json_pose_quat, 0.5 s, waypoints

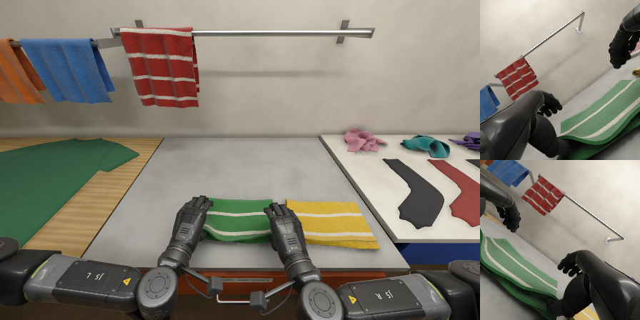R 441 -87 225, 72 12 -68, 68 11 73, 61, tips 15 8 124, 21 85 125, 4 85 125, -13 85 122, -28 86 109. L 466 100 226, 72 -13 -68, -67 12 -73, 60, tips 15 -9 124, 21 -84 125, 4 -84 125, -12 -85 122, -27 -87 109. Base. Head 0 30. Camera 146 0 681, 80 0 -60, 0 -100 0
{"right": {"position": [0.441, -0.087, 0.225], "rotation": [0.256, 0.593, 0.701, 0.303], "gripper": 0.061, "thumb": [0.015, 0.008, 0.124], "index": [0.021, 0.085, 0.125], "middle": [0.004, 0.085, 0.125], "ring": [-0.013, 0.085, 0.122], "little": [-0.028, 0.086, 0.109]}, "left": {"position": [0.466, 0.100, 0.226], "rotation": [0.255, -0.586, 0.705, -0.307], "gripper": 0.060, "thumb": [0.015, -0.009, 0.124], "index": [0.021, -0.084, 0.125], "middle": [0.004, -0.084, 0.125], "ring": [-0.012, -0.085, 0.122], "little": [-0.027, -0.087, 0.109]}, "base": [0.000, 0.000, 0.000], "head": [0.001, 0.520]}

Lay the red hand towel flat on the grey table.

{"right": {"position": [0.413, -0.092, 0.238], "rotation": [0.297, 0.573, 0.684, 0.339], "gripper": 0.060, "thumb": [0.015, 0.009, 0.124], "index": [0.021, 0.084, 0.125]}, "left": {"position": [0.427, 0.106, 0.238], "rotation": [0.296, -0.567, 0.689, -0.341], "index": [0.021, -0.084, 0.126], "ring": [-0.013, -0.085, 0.121]}}
